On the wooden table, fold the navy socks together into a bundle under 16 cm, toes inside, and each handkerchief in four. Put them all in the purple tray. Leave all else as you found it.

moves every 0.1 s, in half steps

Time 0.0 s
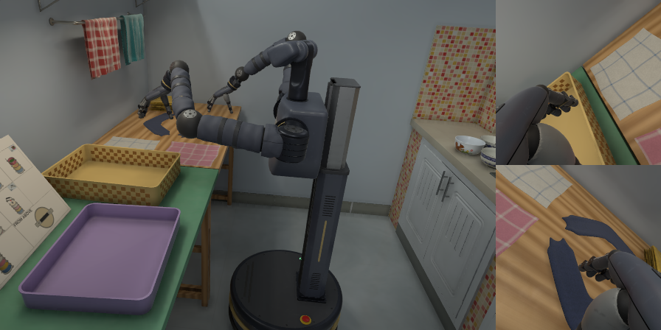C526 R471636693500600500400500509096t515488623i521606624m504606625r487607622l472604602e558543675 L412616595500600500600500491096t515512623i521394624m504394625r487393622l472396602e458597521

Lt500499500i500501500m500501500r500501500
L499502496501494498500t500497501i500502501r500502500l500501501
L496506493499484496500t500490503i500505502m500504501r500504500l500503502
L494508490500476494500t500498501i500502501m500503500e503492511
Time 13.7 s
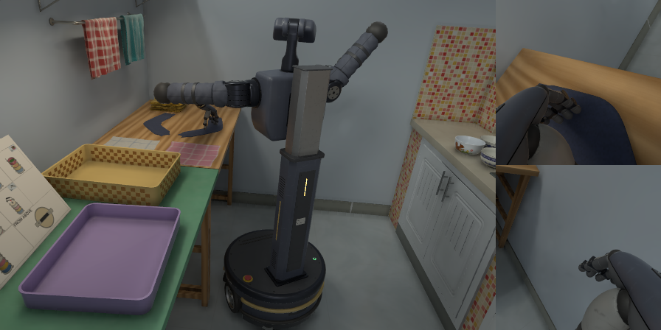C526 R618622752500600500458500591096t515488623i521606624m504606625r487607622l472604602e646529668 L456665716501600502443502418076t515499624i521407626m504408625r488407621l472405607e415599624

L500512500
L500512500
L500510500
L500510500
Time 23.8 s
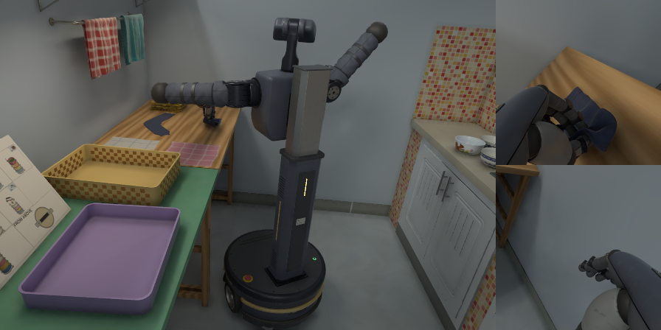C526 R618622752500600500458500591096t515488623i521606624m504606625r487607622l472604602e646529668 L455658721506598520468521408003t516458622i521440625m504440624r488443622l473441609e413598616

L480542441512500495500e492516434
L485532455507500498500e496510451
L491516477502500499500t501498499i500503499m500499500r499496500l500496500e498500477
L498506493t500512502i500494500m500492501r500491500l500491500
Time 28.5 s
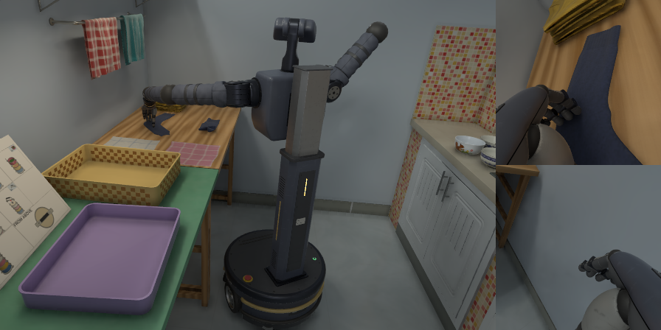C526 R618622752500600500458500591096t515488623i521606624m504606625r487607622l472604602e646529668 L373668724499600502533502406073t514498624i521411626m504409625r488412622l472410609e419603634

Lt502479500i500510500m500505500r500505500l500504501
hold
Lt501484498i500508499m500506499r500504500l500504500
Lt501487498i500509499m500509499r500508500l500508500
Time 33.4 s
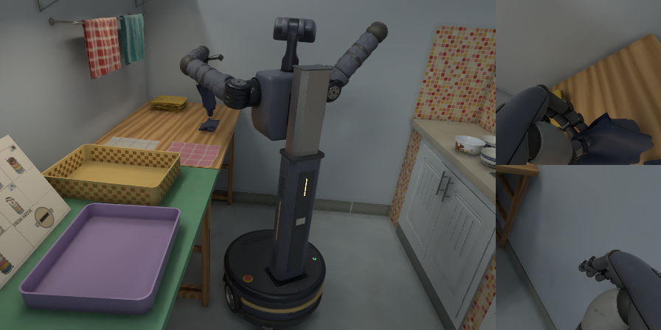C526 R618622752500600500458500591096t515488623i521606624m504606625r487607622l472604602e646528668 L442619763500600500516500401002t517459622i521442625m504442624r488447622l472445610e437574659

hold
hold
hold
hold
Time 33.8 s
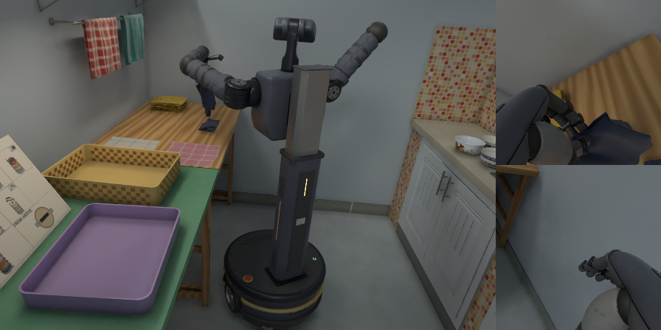C526 R618622752500600500458500591096t515488623i521606624m504606625r487607622l472604602e646528668 L442619763500600501516501401002t517459622i521442625m504442624r488447622l472445610e437575658

hold
hold
hold
hold
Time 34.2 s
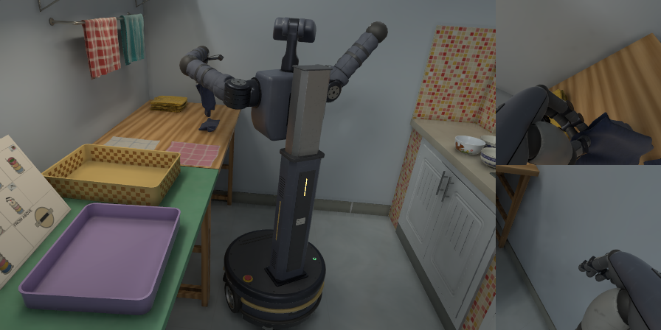C526 R618622752500600500458500591096t515488623i521606624m504606625r487607622l472604602e646528668 L442619763500600501516501401002t517459622i521442625m504442624r488447622l472445610e437575658

hold
hold
hold
hold
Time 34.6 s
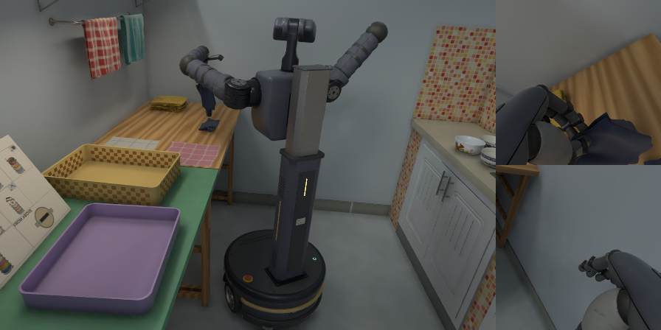C526 R618622752500600500458500591096t515488623i521606624m504606625r487607622l472604602e646528668 L442619763500600501516501401002t517459622i521442625m504442624r488447622l472445610e437575658

hold
hold
hold
hold
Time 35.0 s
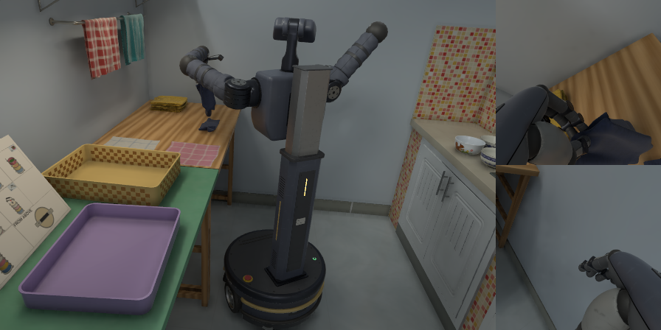C526 R618622752500600500458500591096t515488623i521606624m504606625r487607622l472604602e646528668 L442619763500600501516501401002t517459622i521442625m504442624r488447622l472445610e437575658

hold
hold
hold
hold
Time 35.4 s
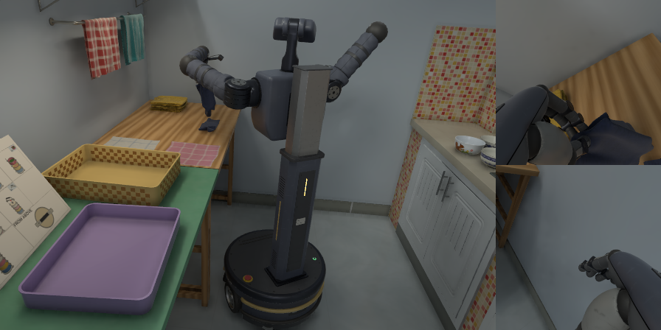C526 R618622752500600500458500591096t515488623i521606624m504606625r487607622l472604602e646528668 L442619763500600501516501401002t517459622i521442625m504442624r488447622l472445610e437575658

L503516480
L506534460
L506548444
L508554438
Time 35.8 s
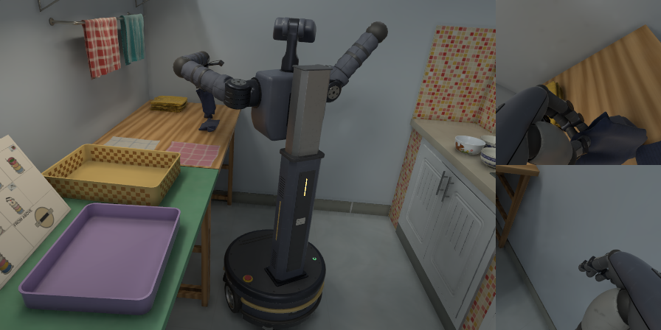C526 R618622752500600500458500591096t515488623i521606624m504606625r487607622l472604602e646528669 L443626754499600501516501401002t517459622i521442625m504442624r488447622l472445610e431576652

L509560434502500501500
L511560433504500501500
L512560431508500500500e462512440
L512560431514500502500e463518437
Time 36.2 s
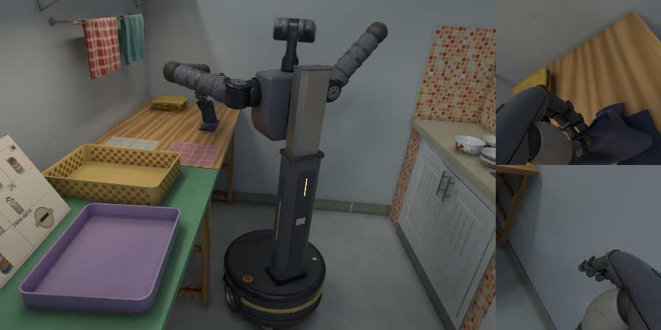C526 R618622752500600500458500591096t515488623i521606624m504606625r487607622l472604602e646529668 L445639740498600506516506402002t517459622i521442625m504442624r488447622l472445610e422579640

L510560430516500502500
L510560430518500503500
L510560430518500503500m501504499
L512556429518502503500
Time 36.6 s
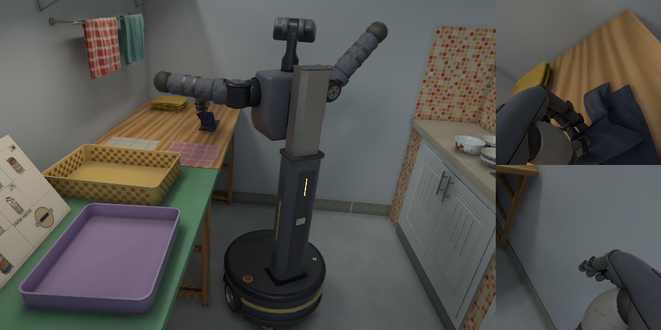C526 R618622752500600500458500591096t515488623i521606624m504606625r487607622l472604602e647528669 L447652725496598519516520403002t517459622i521442625m504443625r488447622l472445610e415587626

L512554429516502502500t500489496
L512550431514500502500
L509540442512500503500r500501500
L507528456508500502500
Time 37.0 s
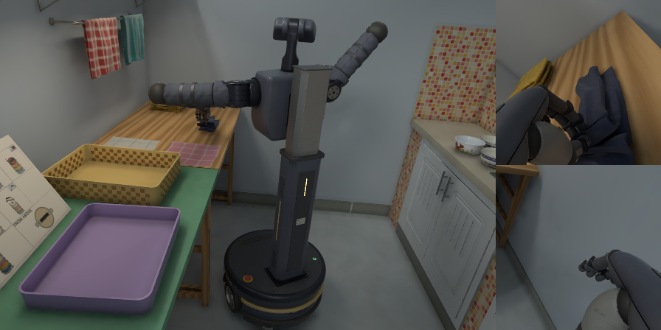C526 R618622752500600500458500591096t515488623i521606624m504606625r487607622l472604602e647528669 L450661712495596529515529406002t517459622i521442625m504443625r488447622l472445610e412597612

L504516476t499496498i500504498m500499499r500495500l499495500
Lt499510501i500493500m500490500r500486500l499491500
L500500500500500500500t498520502i500486500m500487500r500481500l500482500
L499500502t498521502i500485500m500486501r500488500
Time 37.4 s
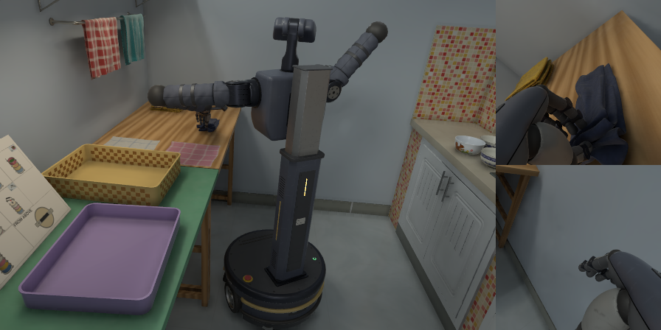C526 R618622752500600500458500591096t515488623i521606624m504606625r487607622l472604602e646528669 L450663710495595530515530406024t515471624i521432625m504432625r488432622l471432610e412599609

Lt499514501i500490500r500491500l501489500
Lt500505500i500497500m500496500l501495499
hold
hold
hold
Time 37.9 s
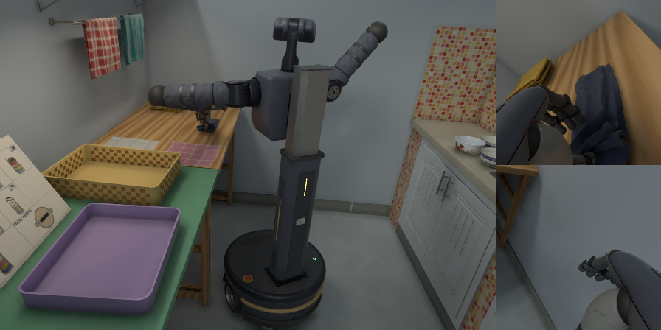C526 R618622752500600500458500591096t515488623i521606624m504606625r487607622l472604602e646528669 L450663710495595530515530406038t515480624i521427625m504426625r488426622l473424609e412599610

hold
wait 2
L500482494496500499500e497478497
L499464489492502500500t500504500i500496500m500496500r500495500l500495500
L500458506482504497500t500513500i500487500m500487500r500488500l500487500
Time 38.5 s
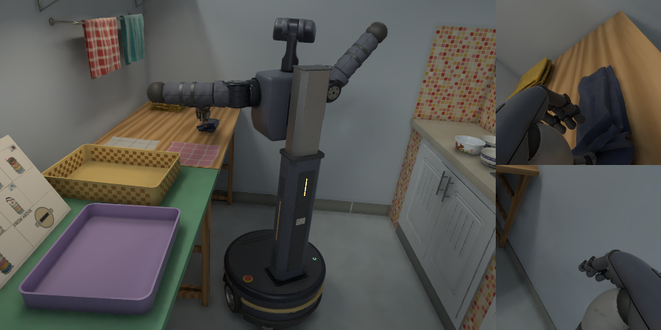C526 R618622752500600500458500591096t515488623i521606624m504606625r487607622l472604602e646529668 L450658709495597526514526405042t515481624i521425625m504424625r488424622l473422609e411595609

L501466527472508497500t500521500i500479500m500481500r500481500l500483499
L503478544470512496500t500522500i500480500m500479500r500480499l500483496
L507488553472516497500t500516500m500485500r500485499
L509496562478522498500i500493500r500491499l500493497
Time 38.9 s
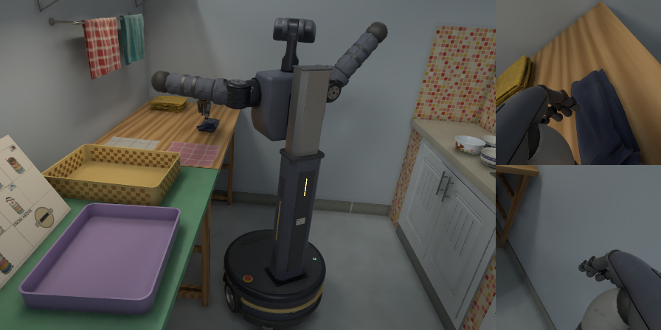C526 R618622753500600500458500591096t515488623i521606624m504606625r487607622l472604602e646529668 L451654716499600507507507401086t515504624i521404626m504403625r487403622l473405607e413586621

L509500568488524499500i500496500r500496500
L507502562496520499500m500499500
L506502547500514500500e518494542
L504500526
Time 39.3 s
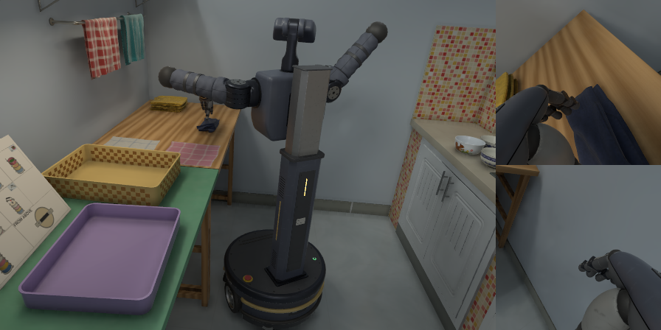C526 R618622753500600500458500591096t515488623i521606624m504606625r487607622l472604602e646529668 L452654730500600502492502400092t515507624i521399626m504400625r487399622l472400605e418584634

hold
hold
hold
hold
hold
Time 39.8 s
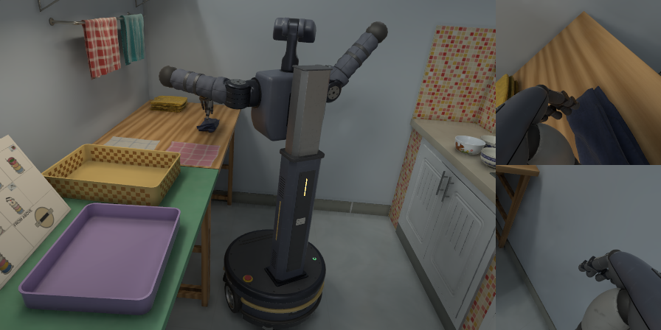C526 R618622752500600500458500591096t515488623i521606624m504606625r487607622l472604602e646529668 L452654730500600502492502400092t515507624i521399626m504400625r487399622l472400605e418584635

L500516500
L502530499498498499500
L502542499
L502542501500496500500
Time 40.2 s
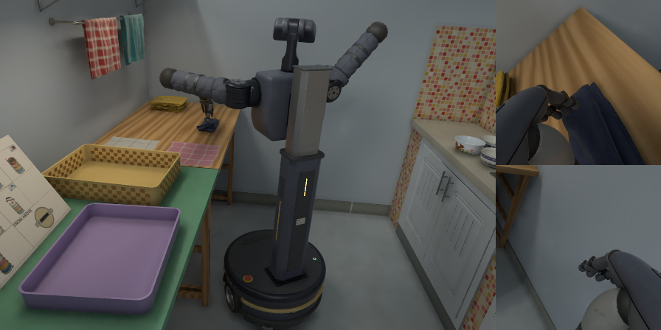C526 R618622752500600500458500591096t515488623i521606624m504606625r487607622l472604602e646529668 L453660730500600501493501400092t515507624i521399626m504400625r487399622l472400605e419586636

L502540501
L502534501
L502526501
L502518501
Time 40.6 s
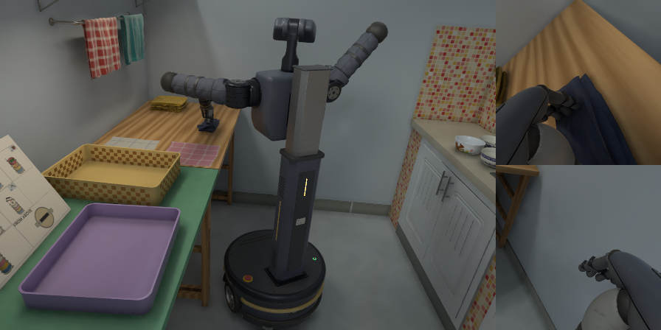C526 R618622752500600500458500591096t515488623i521606624m504606625r487607622l472604602e646529668 L453667730500600501494501400093t515508624i521400626m504400625r487399622l472400605e419590637

L500512500
hold
Lt501495501i500501500m500501500r500506500l500504502
Lt501487502i500506501m500503500
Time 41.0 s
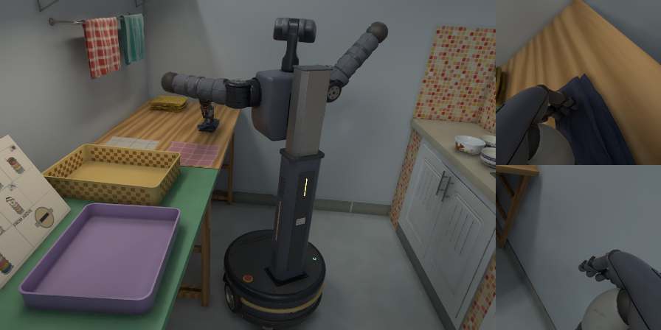C526 R618622752500600500458500591096t515488623i521606624m504606625r487607622l472604602e646529668 L453667730500600501494501400093t514508624i521400626m504400625r487400622l472401605e420591638

Lt501478503i500510502m500506500
Lt501474503i500512502m500507501r500502500l500502501
Lt502476502i500510501m500506500r500502500l500502501
Lt502481500i500507500r500502500
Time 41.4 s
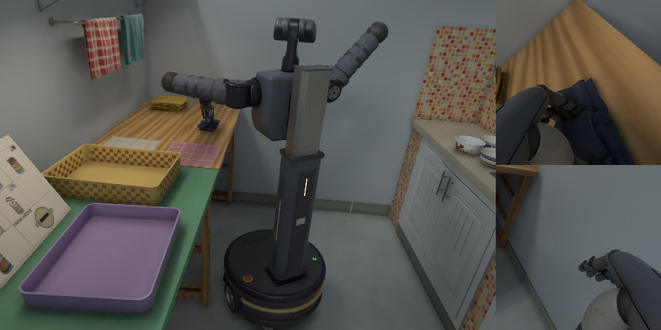C526 R618622752500600500458500591096t515488623i521606624m504606625r487607622l472604602e646529668 L453667730500600501494501400068t513493626i521411627m504408626r487406621l472405607e420590638

Lm500502500r500502500l500502501
Lt502487499i500504500m500502500r500503500l500502501
Lt502488498i500505499m500504500r500504500l500503501
Lt502488498i500506499m500505499r500505500l500504501
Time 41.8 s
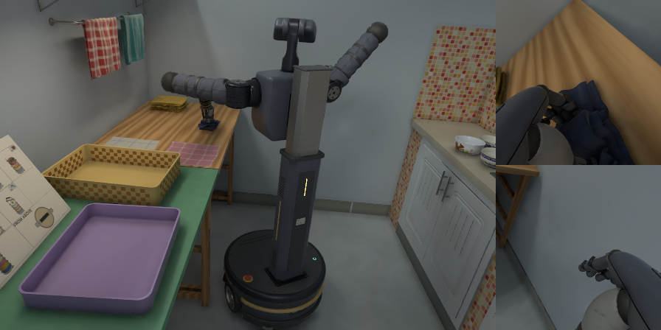C526 R618622752500600500458500591096t515488623i521606624m504606625r487607622l472604602e646529668 L453667730500600501494501400056t514484625i521416627m504411625r488410621l472408608e420590638

Lt502487498i500507499m500506500r500506500l500506501
Lt502486497i500510498m500510499r500512500l500511501
Lt502490498m500510500r500512500l500512500
Lt501495499i500507499m500509500r500512500l500511500
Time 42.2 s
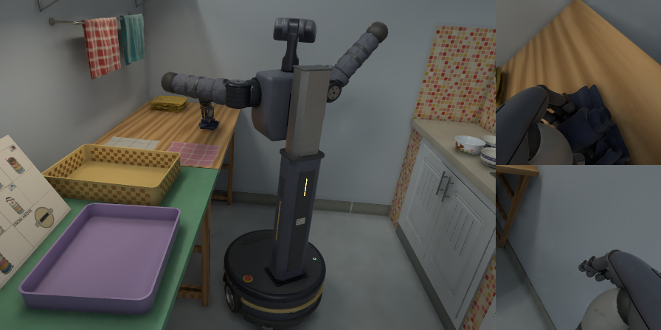C526 R618622752500600500458500591096t515488623i521606624m504606625r487607622l472604602e646529668 L453667730500600501494501400035t515474623i521425625m504422625r488422622l472421609e420591638

Lt501499500i500503500
Lt500504501i500499500m500501500r500501500l500500501
Lt500509501i500496500m500498500r500497500l500496500
Lt500510501i500495500m500497500r500495500l500495500
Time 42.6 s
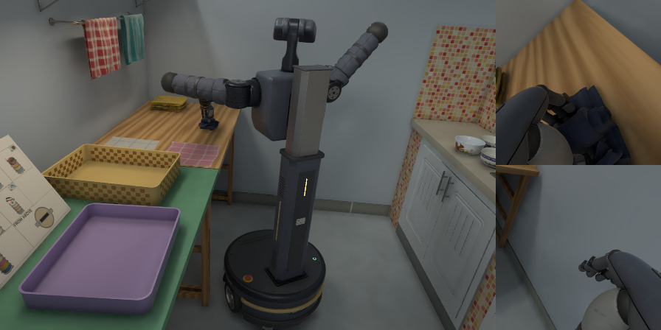C526 R618622752500600500458500591096t515488623i521606624m504606625r487607622l472604602e646529668 L453667731500600502494502400037t515476623i521424625m504424625r488424622l472422610e420591638

Lt500511502i500496501m500497501r500497500
Lt501512502i500497501
Lt501512502m499498501
Lt501511501
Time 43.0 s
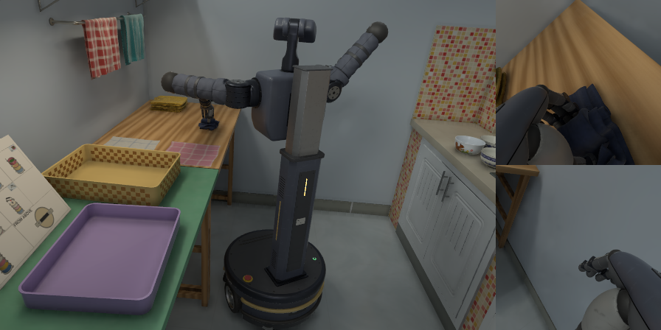C526 R618622752500600500458500591096t515488623i521606624m504606625r487607622l472604602e646529668 L453667731500600502494502400046t515482624i521421626m504421626r487422622l472420609e420591638

Lt501499500i500502500m500501500r500505500l500506500
Lt501489498i500506499m500504499
Lt502480496i500510498m501506498
Lt502478495i500511498m500506498r500502500
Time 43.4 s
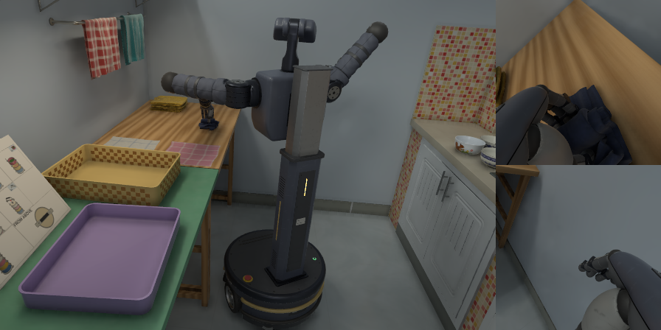C526 R618622752500600500458500591096t515488623i521606624m504606625r487607622l472604602e646529668 L453667730500600501494501400036t515476623i521426625m504425625r488426622l472425609e420591638

Lt502482496i500509499m500505499r500503500l500502500
Lt501489497i500507499m500505499r500504500l500503500
Lt501494499m500504500r500505500l500504500
Lt500499501i500503500r500504500l500504500
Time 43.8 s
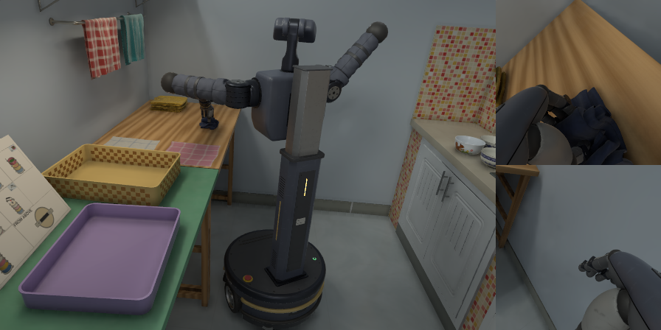C526 R618622752500600500458500591096t515488623i521606624m504606625r487607622l472604602e646529668 L453668730500600502494502400018t516464621i521432624m504429624r488430622l472428609e420591637

L499508498498500499500t500502502i500501501m500502501r500504500
Lt500501501i500502500l501502500
Lt501496499i500505499m500504500r500503500l501502500
Lt501494499i500506499r500503500l500503500
Lt501489497i500509498m500505499r500503500
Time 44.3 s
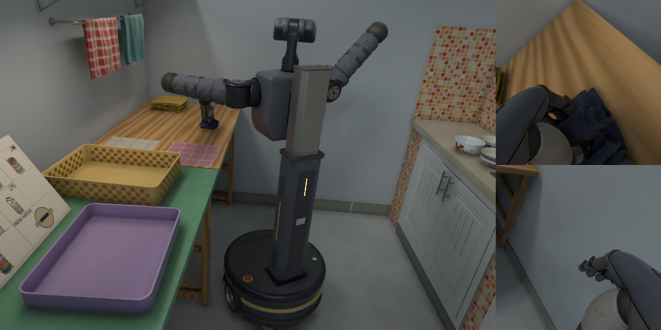C526 R618622752500600500458500591096t515488623i521606624m504606625r487607622l472604602e646529668 L453667731500600502494502400017t516464622i521432625m504431625r487433622l473432609e420591637

Lt501488496m500505499r500503500
Lt501487496i500509498m500506499l500502500
Lr500503499
hold
L499506498t501487496i499509498m500506499r500503500l500501500
L499494498r500503500
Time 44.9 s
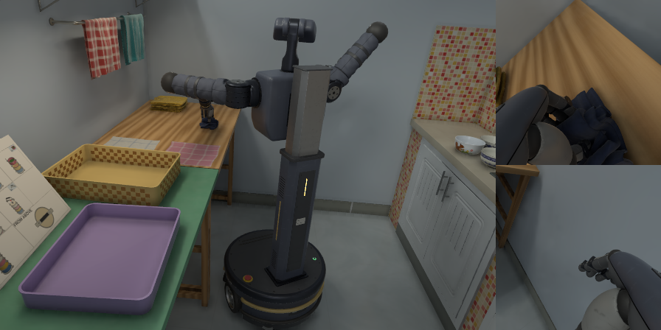C526 R618622752500600500458500591096t515488623i521606624m504606625r487607622l472604602e646529668 L453667730500600501494501400014t516463622i521434625m504434625r487435622l472435609e419591637

L498476499t501486495i499510497l500501500
L498446499i500511497m501506498r500503499l500502500e498464493
L500420500t502485495r500503499
L500402500
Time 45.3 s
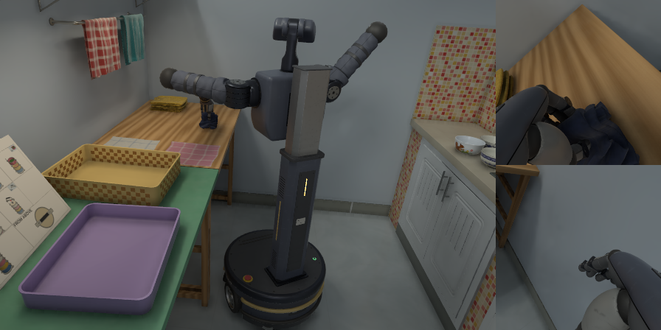C526 R618622752500600500458500591096t515488623i521606624m504606625r487607622l472604602e646529668 L453657730500600501494501400013t516463622i521435625m504435625r487438622l472437609e419585636

L500394500m500505498
L500392500t501485494l500501500e500454485
L500394500i499511497m500506498r500502500e503452488
L502392501e505454489
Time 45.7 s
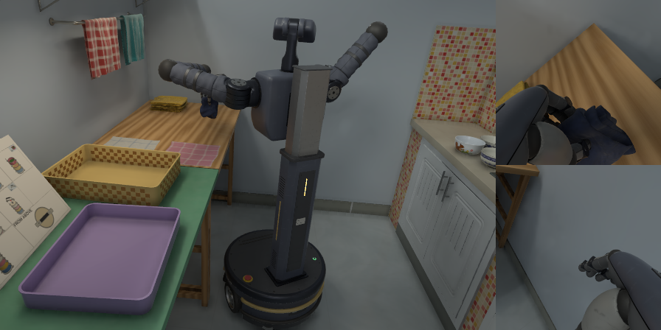C526 R618622752500600500458500591096t515488623i521606624m504606625r487607622l472604602e646528668 L453635730500600501494501400012t516462623i521435625m504436625r487438622l472438609e419575633

L500394500e506458491
L500398500e508460494
L500404500e509462496
L500424500
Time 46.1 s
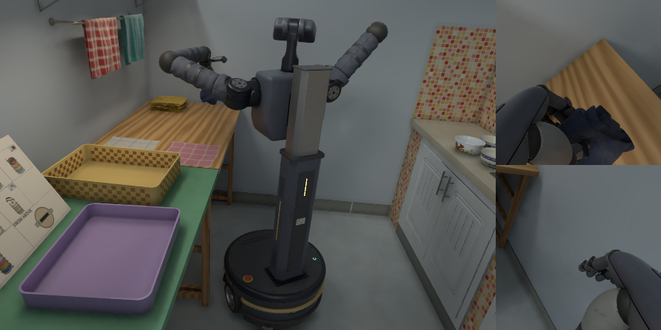C526 R618622752500600500458500591096t515488623i521606624m504606625r487607622l472604602e646528668 L453613730500600501494501400012t516462623i520435625m504436625r487439622l472438609e420566631

L500446500
L500472500
hold
L500500500
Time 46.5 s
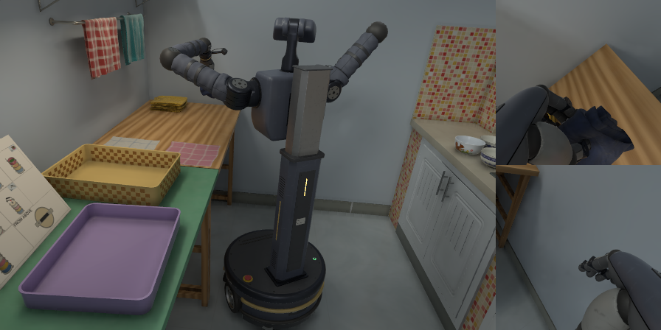C526 R618622752500600500458500591096t515488623i521606624m504606625r487607622l472604602e646528668 L453605730500600501494501400012t516462623i520435625m504436625r487439622l472438609e421564631

hold
hold
hold
hold
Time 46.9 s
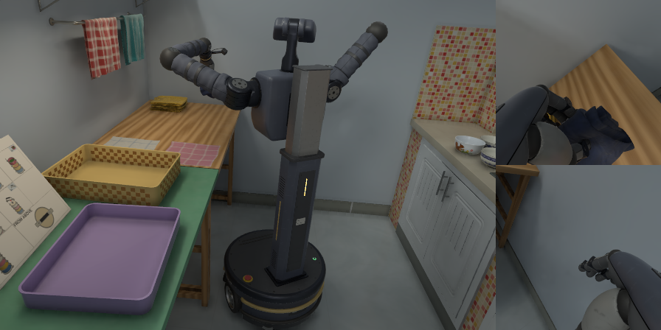C526 R618622752500600500458500591096t515488623i521606624m504606625r487607622l472604602e646528668 L453605730500600501494501400012t516462623i520435625m504436625r487439622l472438609e421564631

B500500504
B500500511
B500500520
B500500528
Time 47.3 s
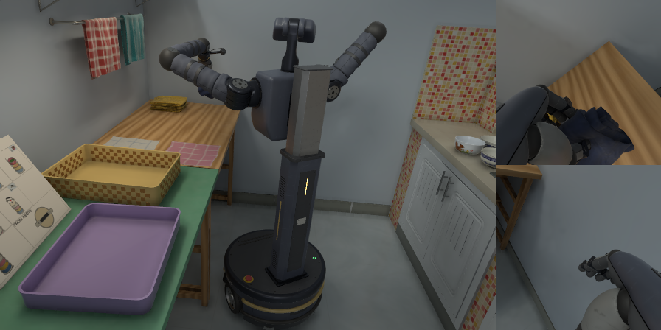C526 R614622754500600500455500589096t515488623i521606624m504606625r487607622l472604602e645529671 L450605727500600501497501400012t516462623i520435625m504436625r487439622l472438609e421564628

L496500499 B500500535
R496500499 B500500542
L499500498 B500500549
B500500555
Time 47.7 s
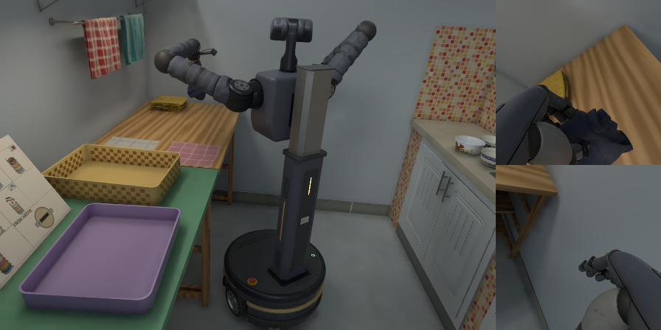C526 R596622761500600500445500583096t515488623i521606624m504606625r487607622l472604602e636528682 L436605714500600501509501400012t515462623i520435625m504436625r487439622l472438609e419564612

R498498499 L499498498 B500500561
L499498498i500511497 B500500566
B500500571
B500500575
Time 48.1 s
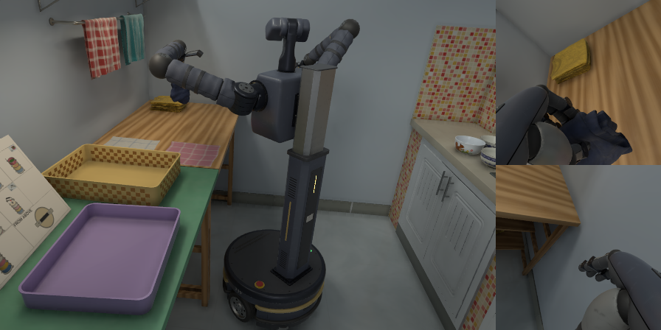C526 R565622766500600500430500571096t515488623i521606624m504606625r487607622l472604602e620528697 L418605690500600501528501404012t515463623i521435625m504436625r487439622l472438609e421564586

R500500500 Lt502484494 B500500579
Lr500502500 B500500582
R498500499 L499500498 B500500584
B500500585
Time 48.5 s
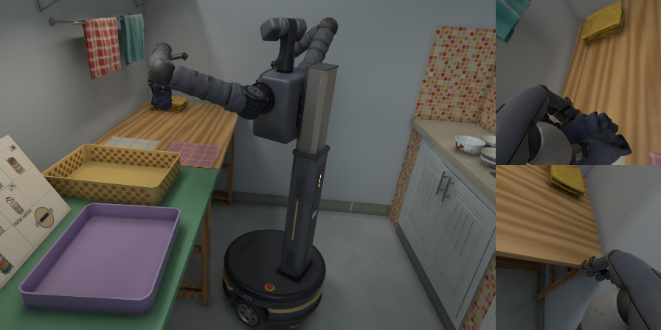C526 R527622765500600500415500552096t515488623i521606624m504606625r487607622l472604602e597528711 L402605655500600501550501413012t514463623i521435625m504436625r487439622l472438609e430564555

B500500585
B500500584
B500500584
B500500582
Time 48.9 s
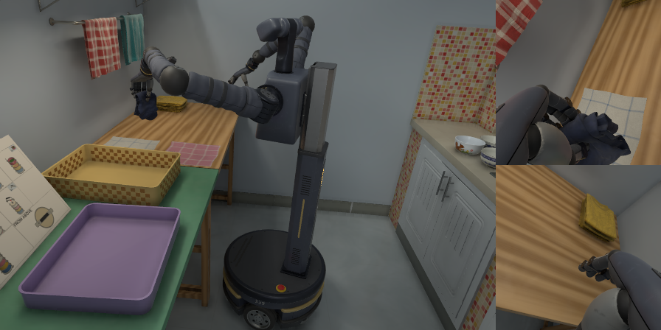C526 R488622754500600500404500529096t515488623i521606624m504606625r487607622l472604602e570528719 L395605616499600501570501429012t513463623i521436625m504436625r487439623l472438609e447564526

B500500580
B500500576
B500500572
L501500502 B500500567
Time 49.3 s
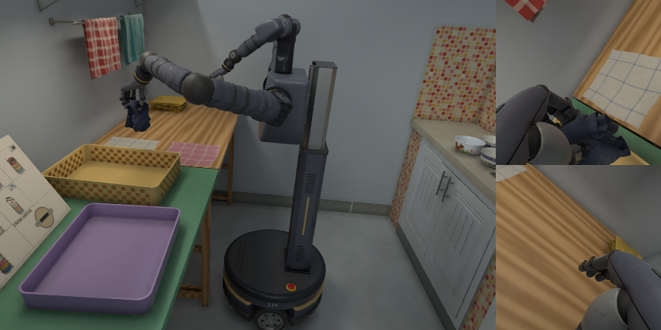C526 R457622736500600500400500507096t515488623i521606624m504606625r487607622l472604602e544528720 L397605580499600501584501446012t513463623i521436625m504436625r487439623l472438609e469564505

B500500561
R501500502 Ll501501500 B500500556
B500500549
B500500543
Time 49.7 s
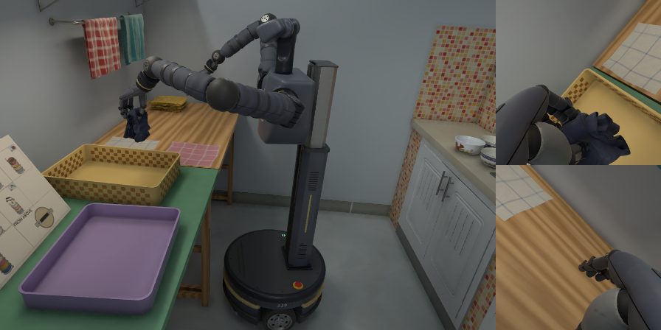C526 R437622718500600500401500490096t515488623i521606624m504606625r487607622l472604602e525528717 L404606555499600500592501462012t513463623i521436625m504436625r487439623l473439609e487564492

R502498501 L499498502 B500500535
B500500528
R501500502 Li499511497 B500500520
B500500513
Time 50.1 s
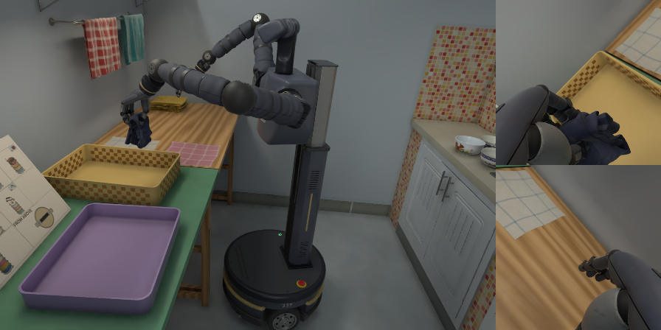C526 R428622707500600500402500481096t515488623i521606624m504606625r487607622l472604602e516528715 L409605542499600500595501470012t513463623i521436625m504436625r487439623l473439609e497564487

R501500502 L499500504m500506498
Lr501503499
hold
hold
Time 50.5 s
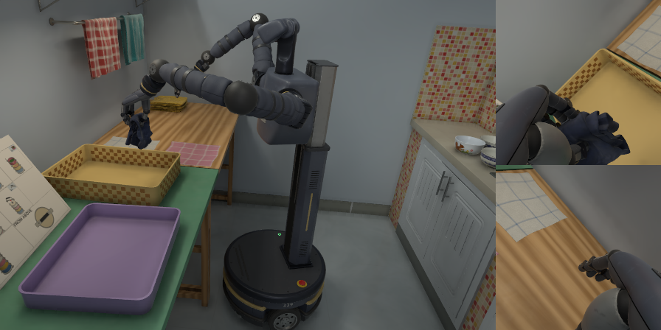C526 R427622707500600500402500480096t515488623i521606624m504606625r487607622l472604602e515528714 L410605541499600500596501471012t512463623i521436625m504436625r487439622l473439609e498564487

hold
hold
hold
hold
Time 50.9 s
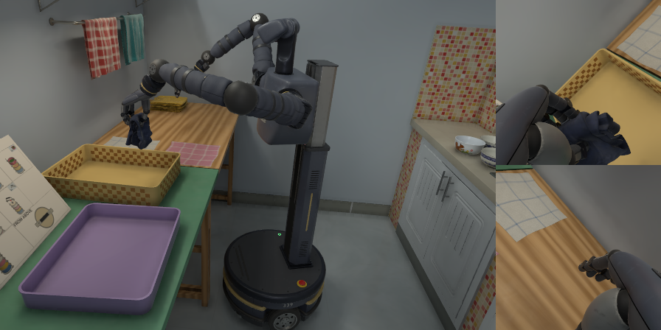C526 R427622707500600500402500480096t515488623i521606624m504606625r487607622l472604602e515528714 L410605541499600500596501471012t512463623i521436625m504436625r488439622l473439609e498564487

L504504476500492500500
L509508449500482500500
L515512425500474500500
L518514414500468500500
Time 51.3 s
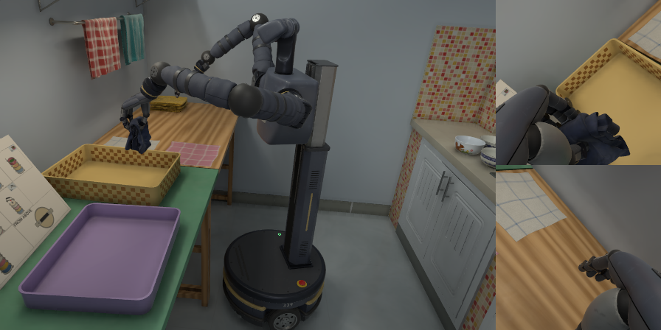C526 R427622707500600500402500480096t515488623i521606624m504606625r487607622l472604602e515528714 L411607532499600500598501481012t512463623i521436625m504436625r488439622l473439609e503566483

L518516414500464500500e542504474
L515514419500462500500m500506498e536498480
L514512423500462500500
L515512427498462499500t505483494
